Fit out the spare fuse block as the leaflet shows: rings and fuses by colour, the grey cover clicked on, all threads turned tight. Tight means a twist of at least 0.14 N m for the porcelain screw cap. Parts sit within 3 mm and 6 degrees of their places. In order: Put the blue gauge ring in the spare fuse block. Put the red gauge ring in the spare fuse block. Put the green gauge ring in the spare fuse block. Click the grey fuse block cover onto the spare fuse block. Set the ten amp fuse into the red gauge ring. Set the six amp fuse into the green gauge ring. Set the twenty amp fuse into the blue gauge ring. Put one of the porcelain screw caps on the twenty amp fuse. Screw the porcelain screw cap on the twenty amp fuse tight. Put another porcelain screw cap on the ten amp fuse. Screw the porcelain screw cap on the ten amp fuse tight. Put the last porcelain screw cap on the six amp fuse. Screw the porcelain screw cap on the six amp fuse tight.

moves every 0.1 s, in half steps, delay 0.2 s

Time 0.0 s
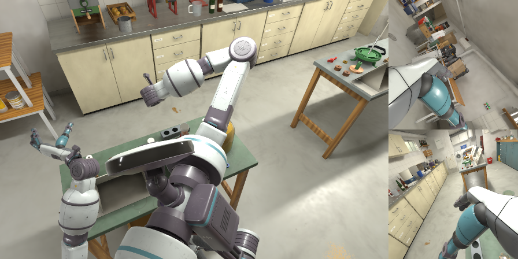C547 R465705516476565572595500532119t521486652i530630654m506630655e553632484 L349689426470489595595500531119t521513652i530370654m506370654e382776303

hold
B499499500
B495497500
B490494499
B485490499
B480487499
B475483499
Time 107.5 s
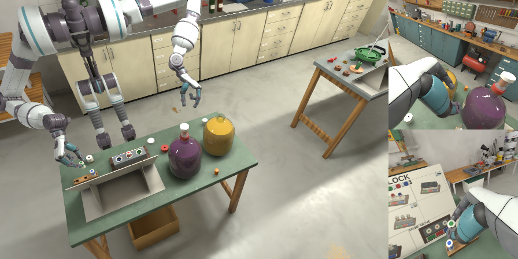C547 R355758432564575485479499402007t522537653i524574655m509555580e225733521 L495720503487575435402500520024t521473654i522412655m508446593e501619637

R596480545500474500500e547516455
R596480547500474500500e554518457
R598482546502472500500e558518457
R598486544502472500500e560516458
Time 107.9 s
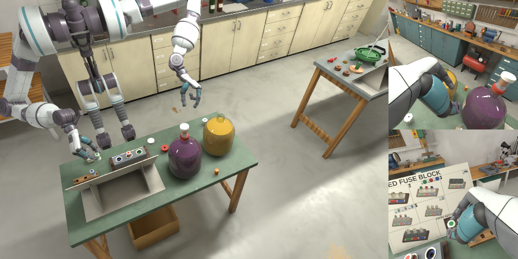C547 R375753442565576497496499400007t522537653i524574655m509555580e235737513 L495720503487575435402500520024t521473654i522412655m508446593e501619637

R598496546502474498500e563516462
R596506547500474498500
R594522545500474500500
R593530541500476500500
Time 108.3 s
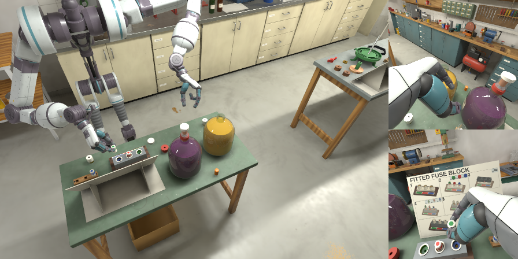C547 R395750452565576509515500401007t522537653i524574655m509555580e248741504 L495720503487575435402500520024t521473654i522412655m508446593e501620637

R586544538502478500500e558512483
R575550535502480500500
R548552522500486498500
R521548512500494498500
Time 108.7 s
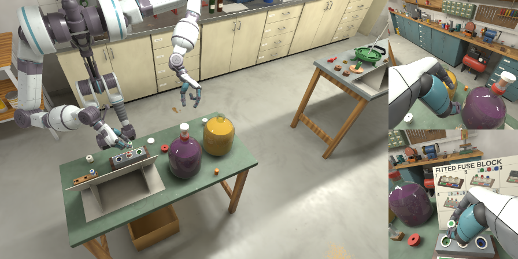C547 R413756461562576520531500405007t522537653i524574655m509555580e262745500 L495720503487575435402500520024t521473654i522412655m508446593e501619636

R503532503
hold
R500502498
hold
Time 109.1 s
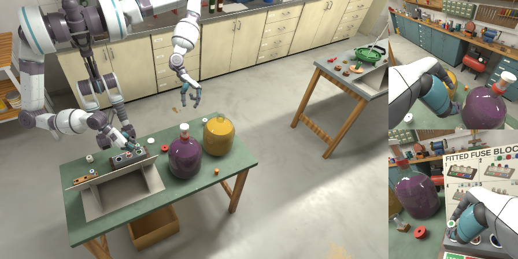C547 R420765465561576524537500407007t522537653i524574655m509555580e265746501 L495720503487575435402500520024t521473654i522412655m508446593e501619637

hold
hold
R500510500504500501500
R500522500507500505500
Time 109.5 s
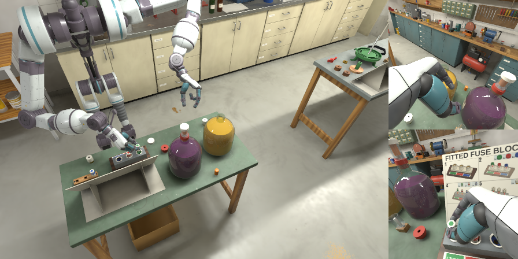C547 R420765465561576524537499407007t522537653i524574655m509555580e265746501 L495720503487575435402500520024t521473654i522412655m508446593e501619637

R500530500
R500530500502500502500t502513497i501488497m500501499
R498524500
R498518500
